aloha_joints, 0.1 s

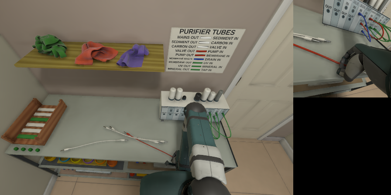R joints 7 92 129 -83 31, 341 -4 797, 20 28 -94, 86 -52 2, 0, tips 17 37 106, 19 52 109, 7 45 63. Torso joints 844. Base. Head 2 48. Camera 19 176 1794, 67 2 -74, 4 -100 0
[0.123, 1.601, 2.244, -1.446, 0.535, 0.00, 0.017, 0.037, 0.106, 0.019, 0.052, 0.109, 0.007, 0.045, 0.063, 0.844, 0.000, 0.000, 0.000, 0.036, 0.839]

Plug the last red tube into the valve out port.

[0.124, 1.602, 2.243, -1.445, 0.533, 0.00, 0.019, 0.048, 0.100, 0.022, 0.040, 0.101, 0.007, 0.045, 0.063, 0.844, 0.000, 0.000, 0.001, 0.035, 0.839]
